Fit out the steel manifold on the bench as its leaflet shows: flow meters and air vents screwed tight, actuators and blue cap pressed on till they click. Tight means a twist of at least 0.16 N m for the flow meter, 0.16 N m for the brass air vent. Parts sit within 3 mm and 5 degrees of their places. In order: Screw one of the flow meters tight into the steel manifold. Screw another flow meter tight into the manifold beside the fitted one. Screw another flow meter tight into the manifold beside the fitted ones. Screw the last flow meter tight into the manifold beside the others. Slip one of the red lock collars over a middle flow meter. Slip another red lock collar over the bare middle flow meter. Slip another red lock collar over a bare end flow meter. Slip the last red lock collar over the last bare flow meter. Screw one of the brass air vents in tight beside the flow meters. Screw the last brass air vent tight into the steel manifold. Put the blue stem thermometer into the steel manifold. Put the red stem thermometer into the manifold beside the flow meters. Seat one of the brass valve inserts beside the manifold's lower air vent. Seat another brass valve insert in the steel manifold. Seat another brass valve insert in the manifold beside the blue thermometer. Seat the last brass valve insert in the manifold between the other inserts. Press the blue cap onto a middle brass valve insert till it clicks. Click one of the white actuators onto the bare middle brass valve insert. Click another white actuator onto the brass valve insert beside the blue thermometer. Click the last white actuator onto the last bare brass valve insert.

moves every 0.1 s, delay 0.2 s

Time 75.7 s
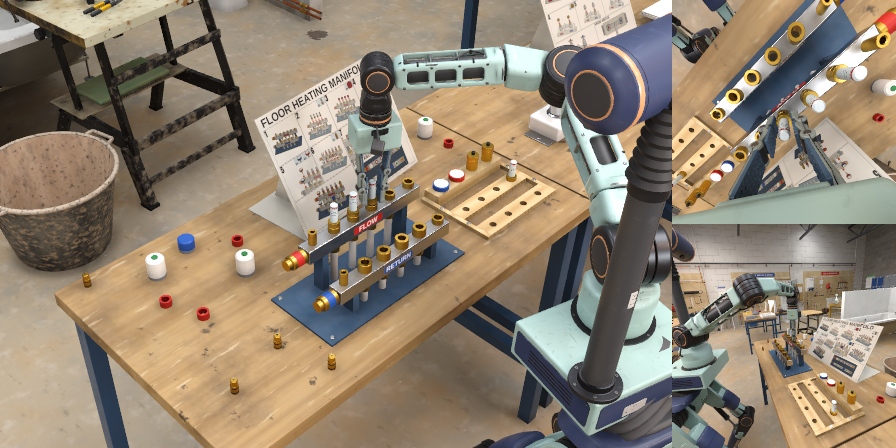C538 R521765618500600500400500491025e608690611

R500500500499557500500
R500500500500558499500e496485489
R500500500500558499500
R500500500499558500500
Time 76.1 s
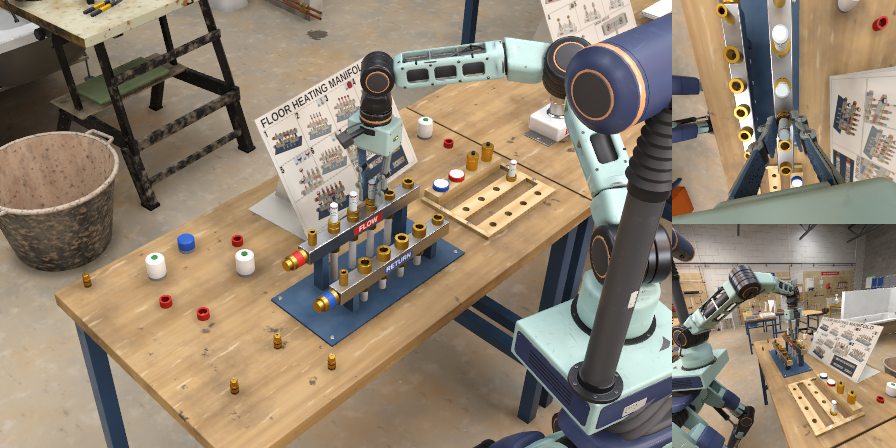C538 R521765618499600500429500570025e607683606

R500500500499558500500e495487488
R500500500499558500500
R500499500499558500500
R500499500499558500500e493489487
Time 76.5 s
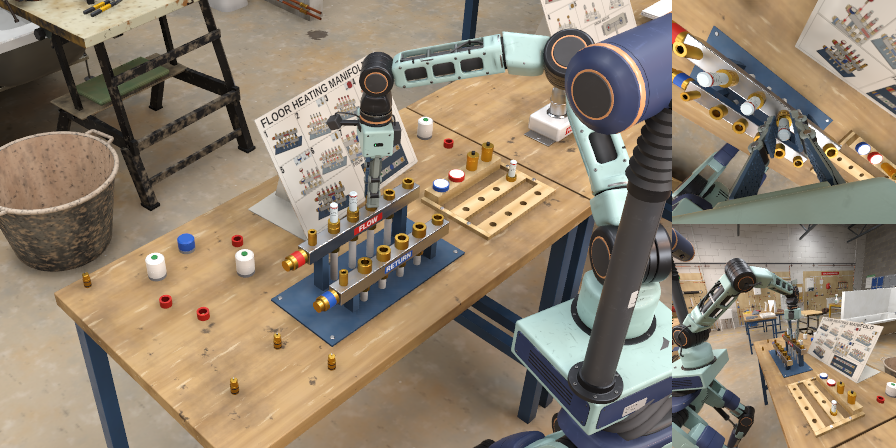C538 R521765618500600500509500600025e605677601

R500499500499557500500
R500499500499558500500
R500499500499558500500e493490487
R500499500500558500500
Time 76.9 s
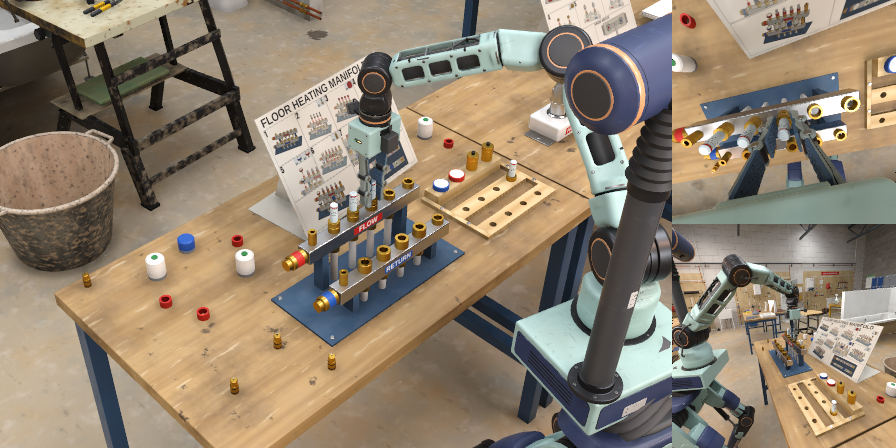C538 R521765619500600500582500557025e602672594

R500499500500557500500
R500499500500557500500e494492488
R500499500500558500500
R500499500500559500500
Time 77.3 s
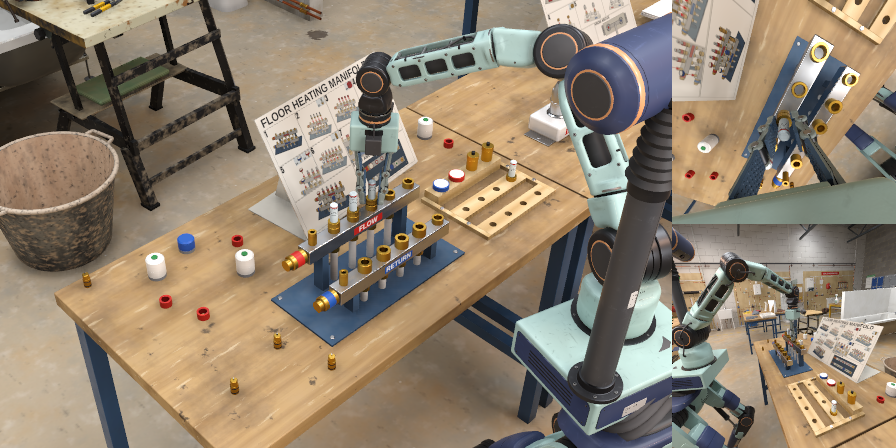C538 R521765619500600500596500473025e599668588

R499499500500557500500
R499499500500557500500e493495489
R499499500500558500500
R499499500499553500500
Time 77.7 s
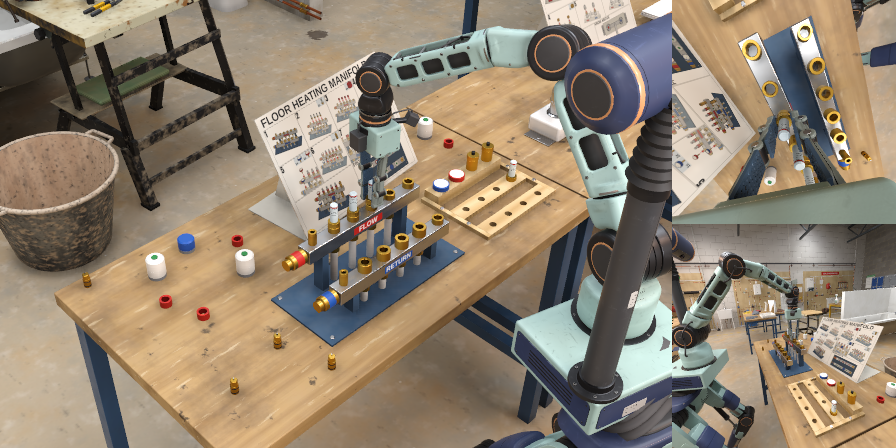C538 R521765618500600500540500408025e595665583

R499499500499541500500e491496487
R499499500500528500500e491496486
R499499500500514500500
hold
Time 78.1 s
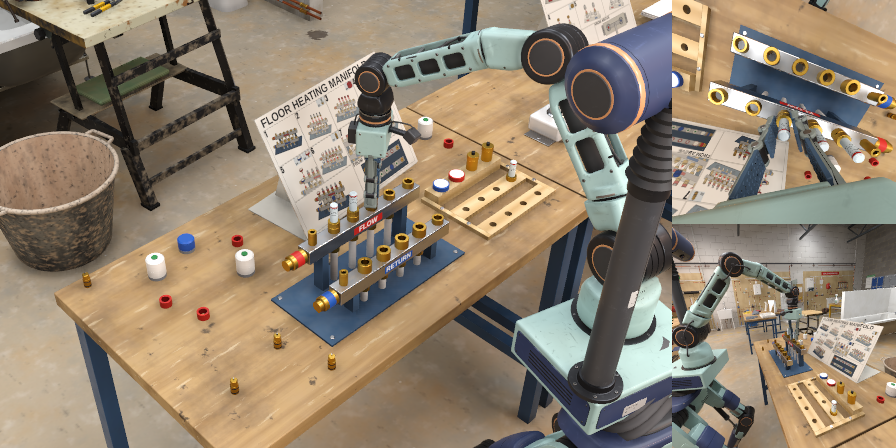C538 R521765618500600500471500404025e591663577

hold
R499499500500499500510
R499499500500499500509
hold
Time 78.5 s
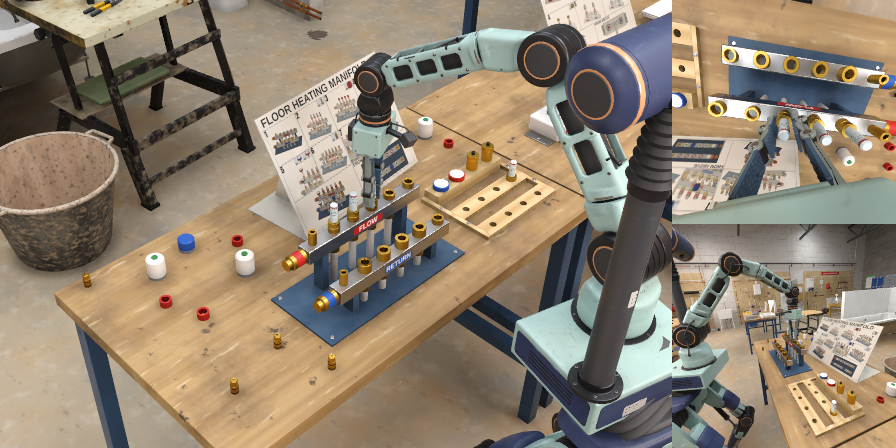C538 R521765618500600500463500407025e591663577

R501501500
R501501500500495500500
R500500500500484500500
R500500500500470500500
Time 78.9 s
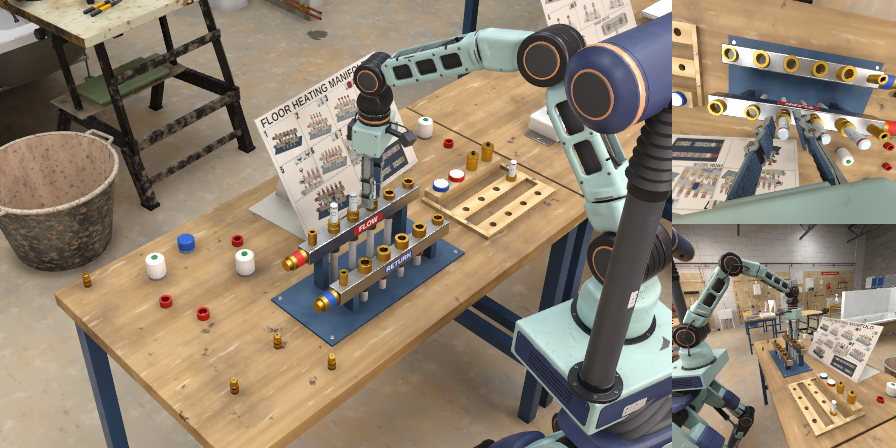C538 R521765618500600500465500406034e591663577

R501501500500456500500
R500501500500446500500
R500500500500443500500
R500499500500442500500
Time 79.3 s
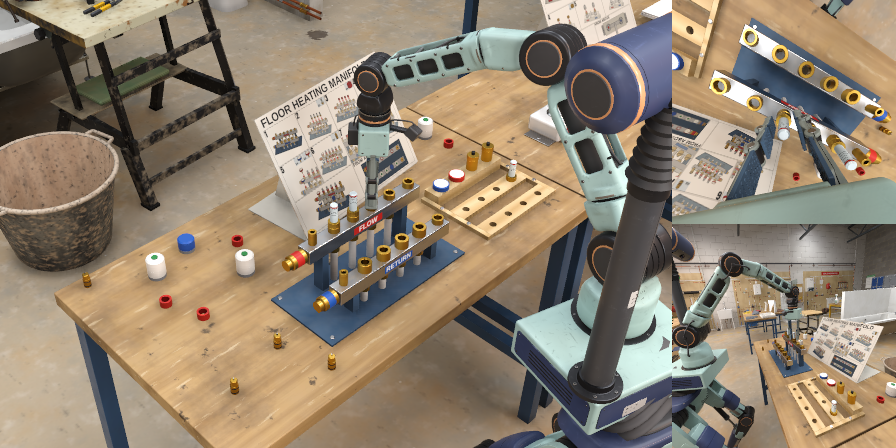C538 R521765618500600500516499401034e593664580

R500500500500442500500e510506514
R500500500500443501500
R500500501500442501500
R500500500500443500500
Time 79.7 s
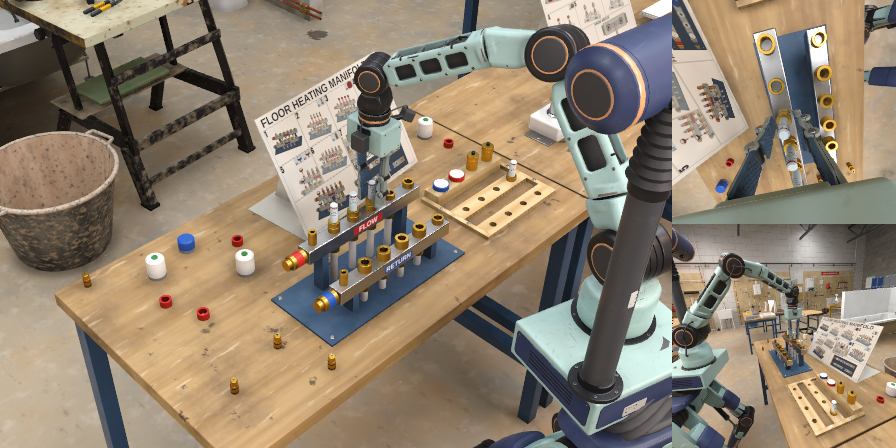C538 R521765618500600499587500450034e597666585

R500501500500443500500e508509515
R500500500500442500500
R501500500500442500500
R500500499501442500500e508510515
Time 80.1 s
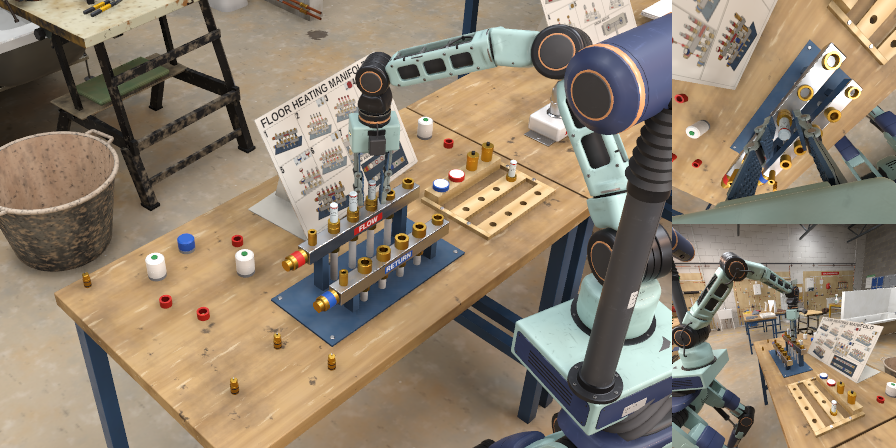C538 R521765618500600499594500534034e600669591

R500501500501443500500
R500500501500443500500
R500500500500442500500e507513515
R500500500500442500500
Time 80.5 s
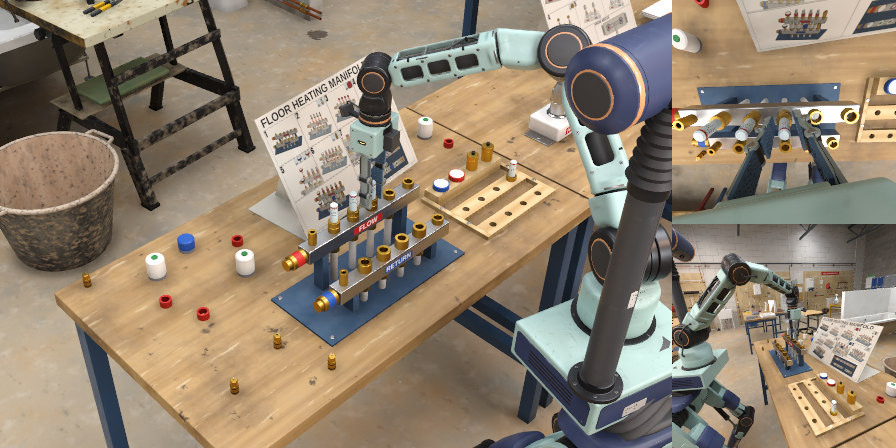C538 R521765618500600500533500594034e603674597

R500500500500443500500
R500500499500443500500e506515514
R500501500500442500500
R500501500500443500500
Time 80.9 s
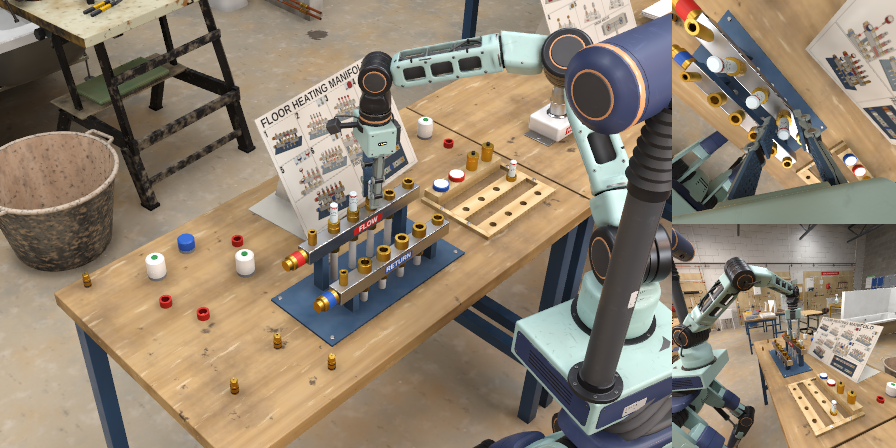C538 R521765618500600500448500586034e606680603

R500500500500442501500e504516513
R500500500500442501500
R500501500501442500500
R500500500501443500500e502516510
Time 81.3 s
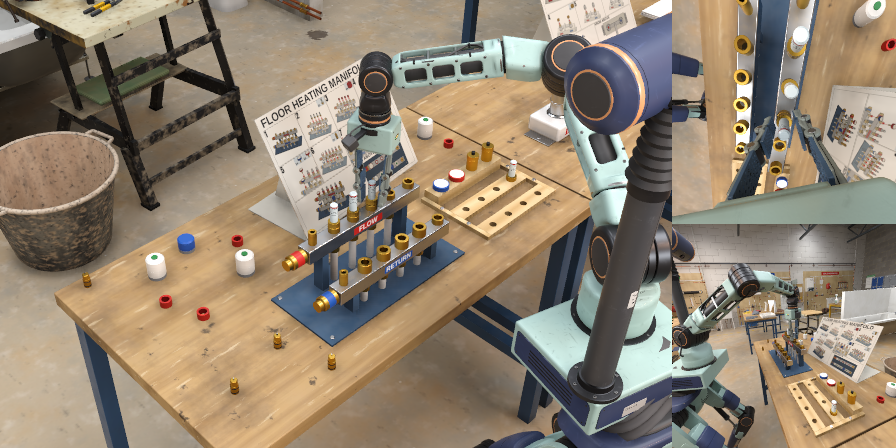C538 R521765618500600499401500515034e608687609

R500500500500443500500
R500501501500442500500
R499500499500443501500e501516508
R500500499500447501500
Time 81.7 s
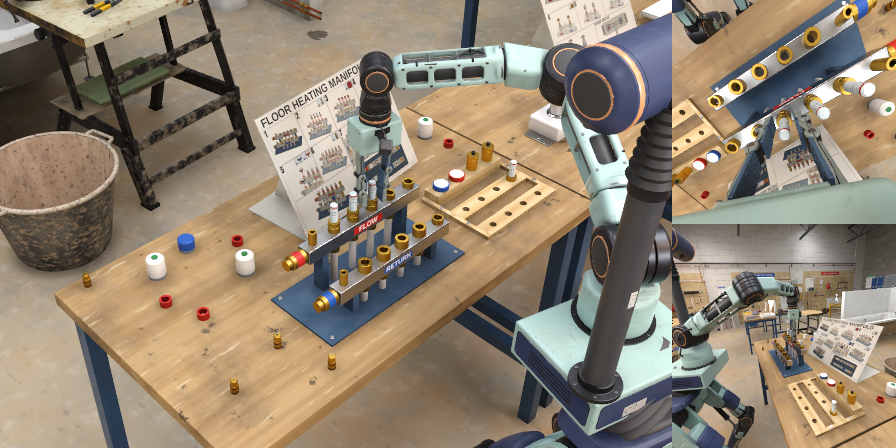C538 R521765619500600499425500434034e608693613

R500500500501458500500e500513506
R500500500501472500466e499520509
R500501500500487500500
hold
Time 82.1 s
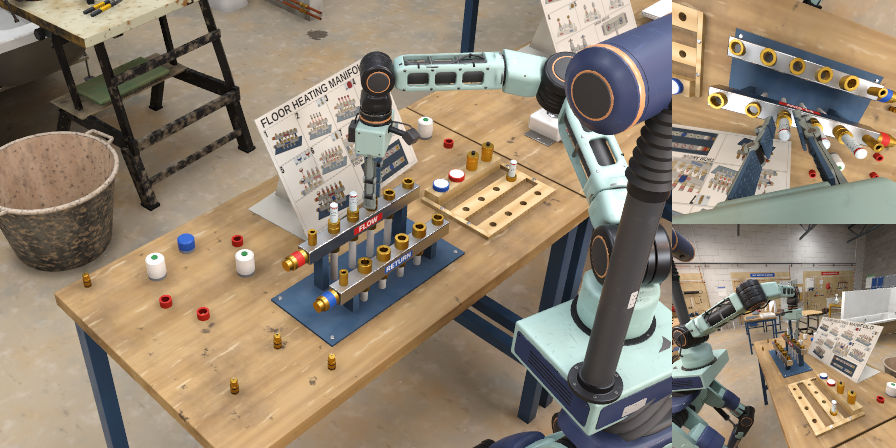C538 R521765618500600500491500400033e608701616

hold
hold
hold
R500500500500505500500
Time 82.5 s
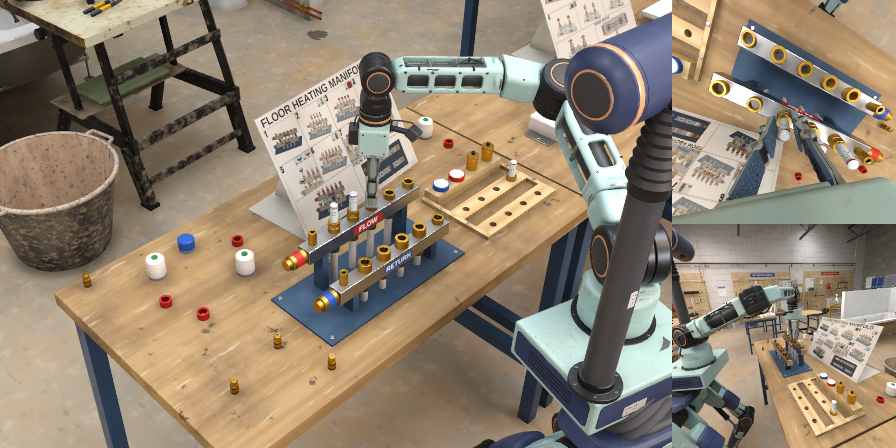C538 R521765619500600500494500400025e608702617

R500500500500516500500
R500500500500529500500
R500500500500544499500e500491496
R500500500499554499500
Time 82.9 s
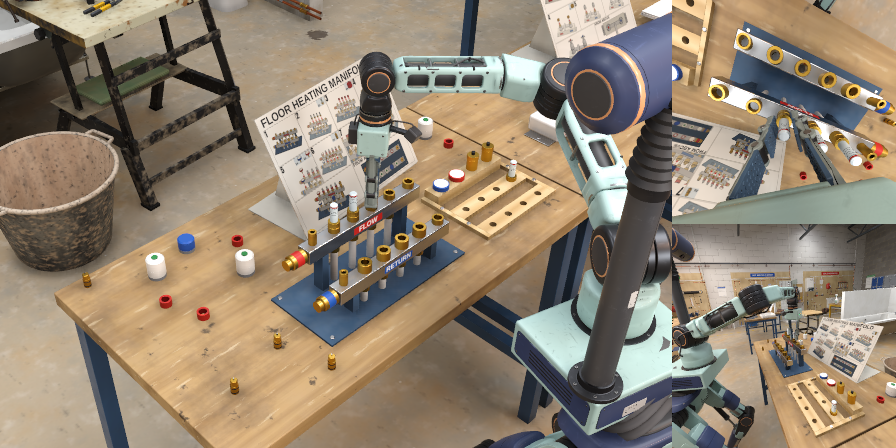C538 R521765619500600500477500403025e609700616

R500500500499558500500e500487494
R500500500500558500500
R500500500500558500500e499486493
R500500500500559500500
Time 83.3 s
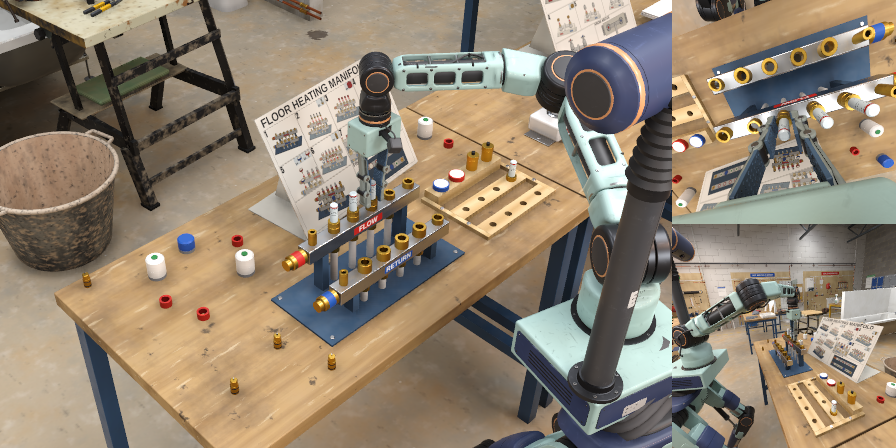C538 R521765619500600499414500449025e608694613

R500500500499558500500
R500500500499558499500e497486491
R500500500500557499500
R500499500500558499500e496485489
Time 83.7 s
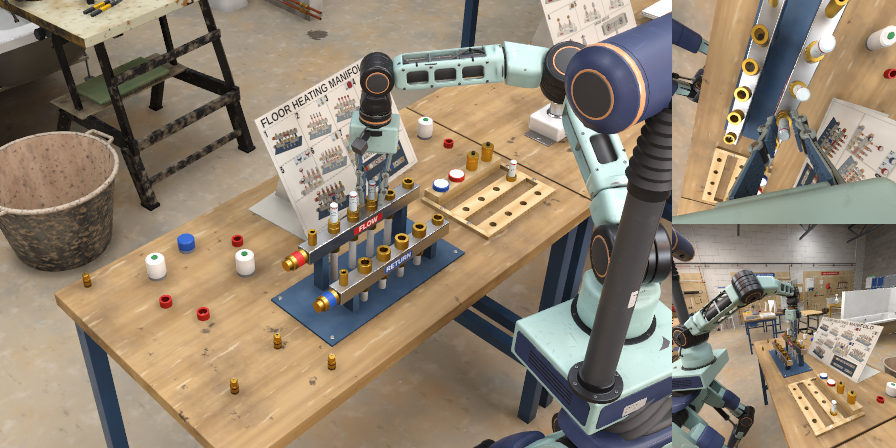C538 R521766619500600499406500534025e608688609

R500499500500558499500
R500499500499557499500
R500499500499557500500e495487488
R500499500500558500500
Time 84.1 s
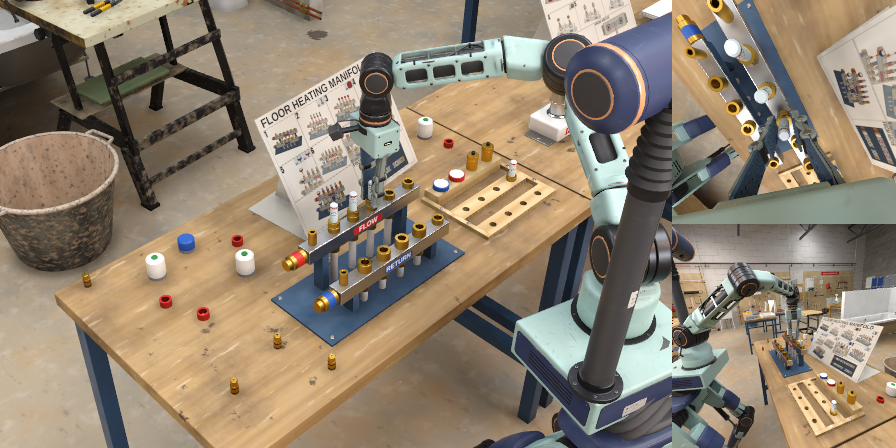C538 R521766618500600500466500594025e606680604

R500499500499557500500e494488488
R500499500499558500500
R500499500499557500500
R500499500500557500500e493489487
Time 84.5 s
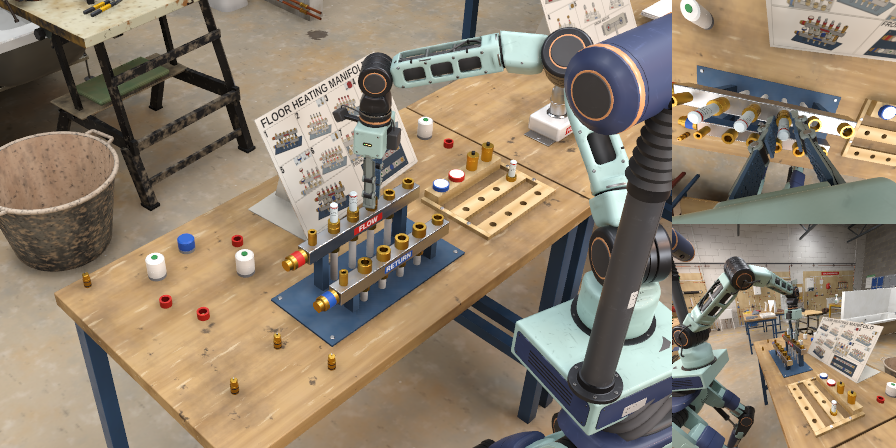C538 R521766619500600499551501586025e604675598

R500499500500558500500
R500499500499559500500
R500499500499557500500e492492487
R500499500500557499500
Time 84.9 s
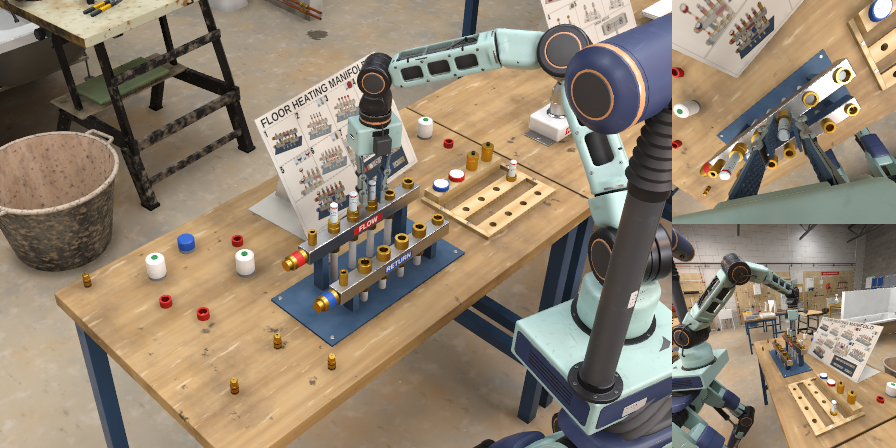C538 R521766619500600499599500515025e600670592

R500499500500558499500
R500499500500558499500e492493488
R500499500500557499500
R500499500500558500500
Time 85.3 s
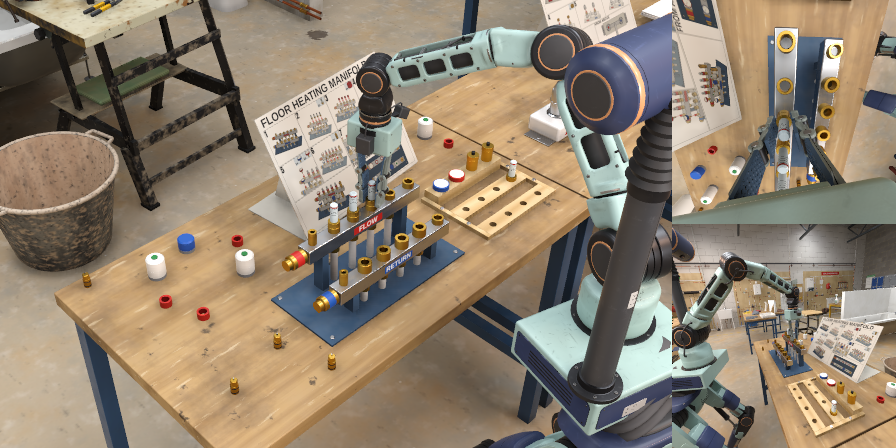C538 R521766619500600499576500435025e597667586

R500499500500559500500
R500499500499555500500e493497490
R500500500500542500500e492497488
R500500500500528500500e490496486
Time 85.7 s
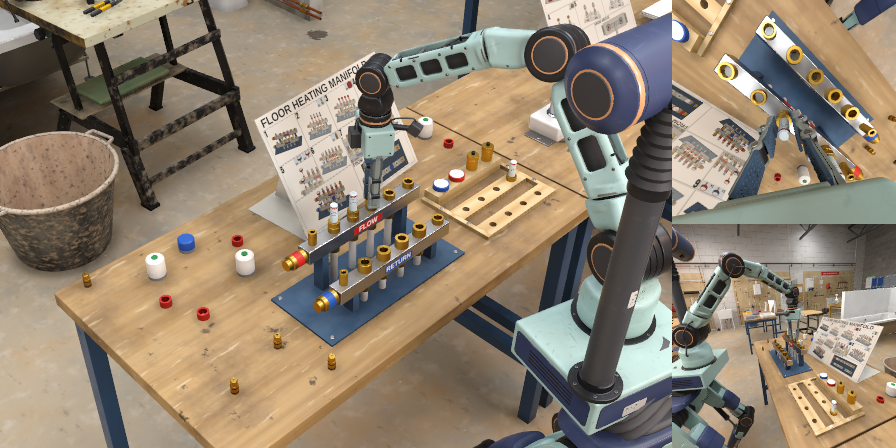C538 R521766618500600499499499400026e593664581

R500500500500514500500
hold
hold
R500500500500501499510
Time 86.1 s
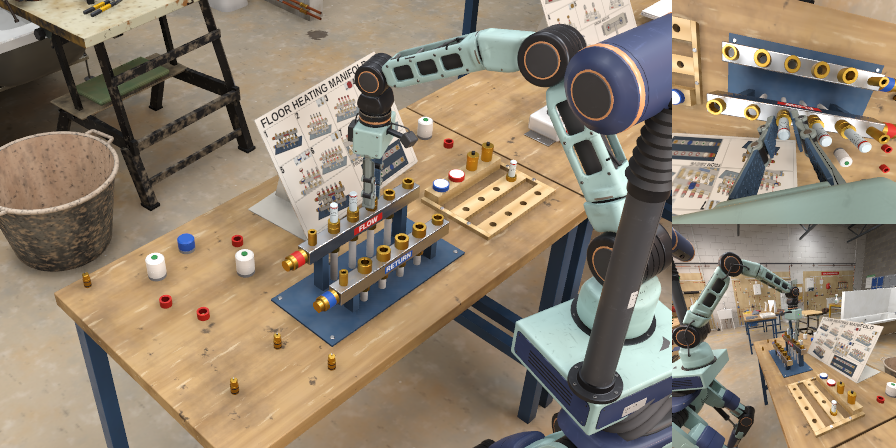C538 R521766619499600499465499406025e591663577

R500500500500501499509
hold
hold
hold
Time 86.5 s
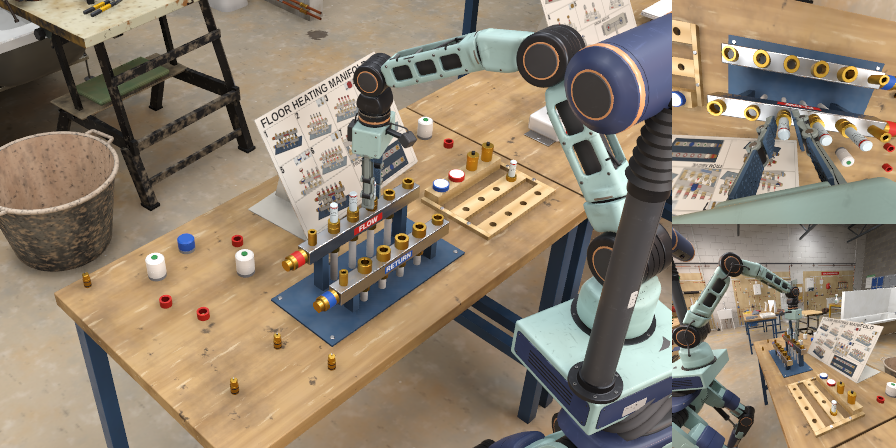C538 R521766619500600499464500407034e591663577

hold
R500492500500498500500e500497494
R501482500500496500500e500494490
R500469499500490500500
R502462501500484500507
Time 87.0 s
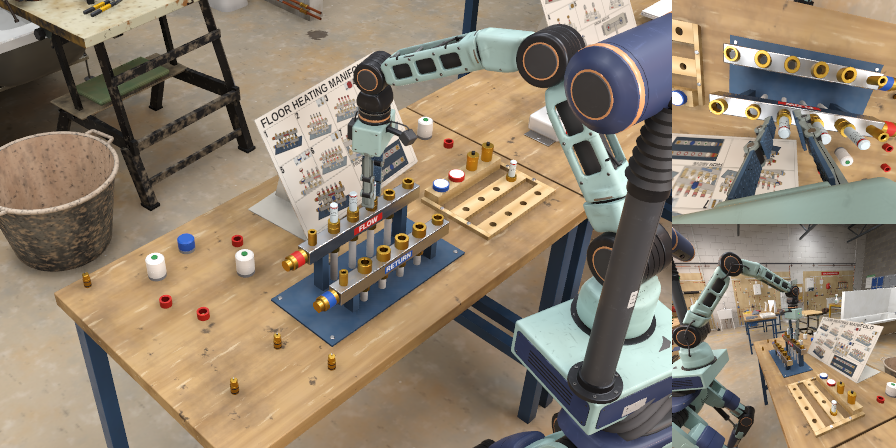C538 R521762619500600499467500406034e591662575

R508465506500482500500
R515474512500481500500
R527487522500479500500
R539497531500476500500
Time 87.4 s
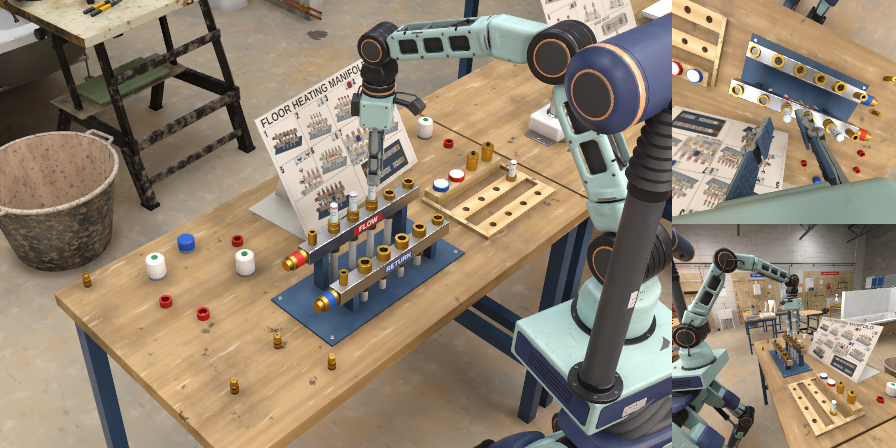C538 R524748621500600500492500400041e595659573

R545505536500473500500
R544510536500472500500
R544514535500472499500
R544516536501472499500
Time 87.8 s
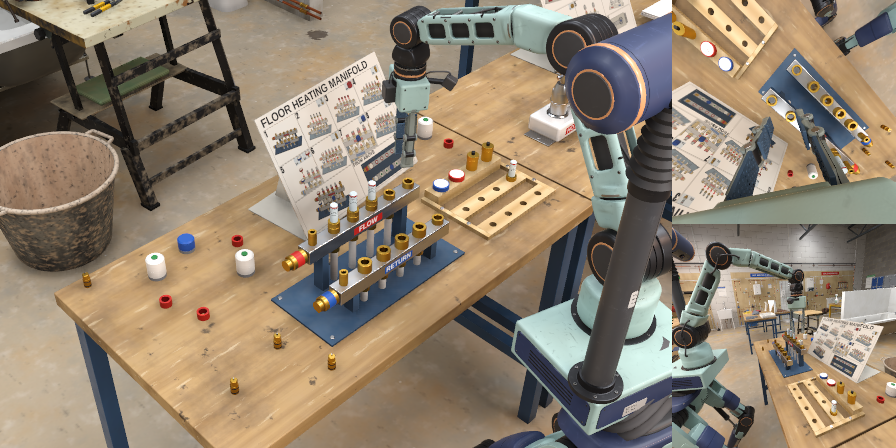C538 R542749636499600499531500405041e604658577

R543517535501472500500e521507519
R544519535500472500500
R545520535500472499500
R542520534501472499500
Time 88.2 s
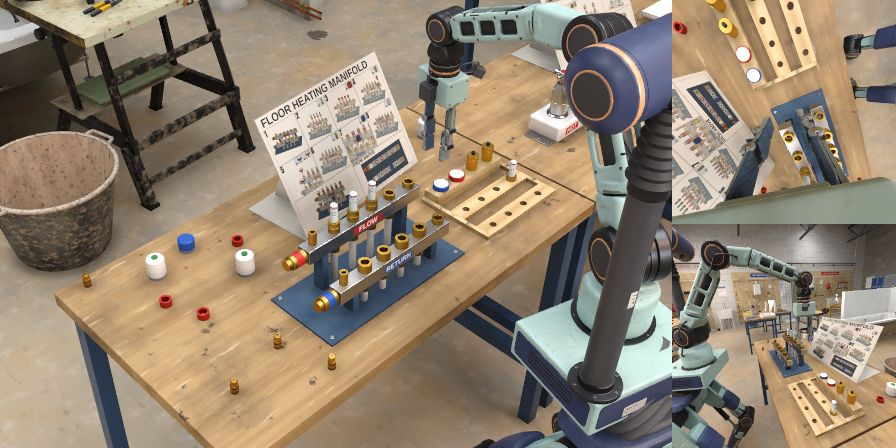C538 R561756651500600499568500426041e613661585

R542521534501472500500
R543522535501472500500
R543523534500472500500
R541523533500472500500e523522524
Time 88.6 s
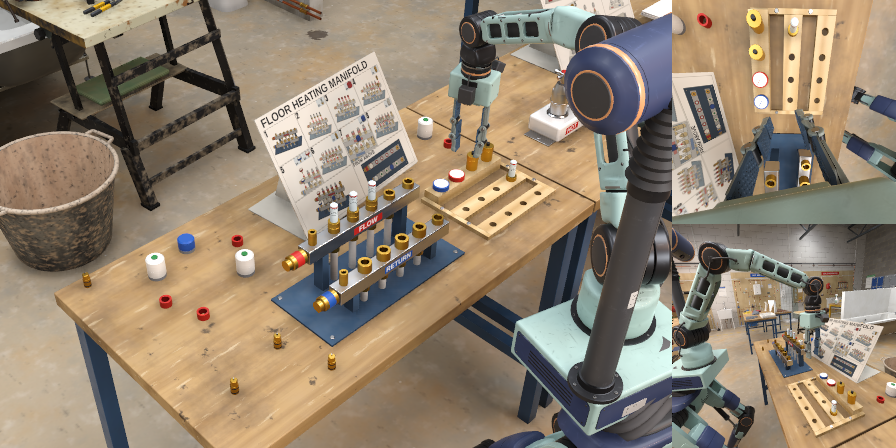C538 R580766666500600499592500461041e621667594

R541524533501472500500e524524523
R541525533501473500500e522526521
R538526530501475499500e519527520
R533525526501478499500
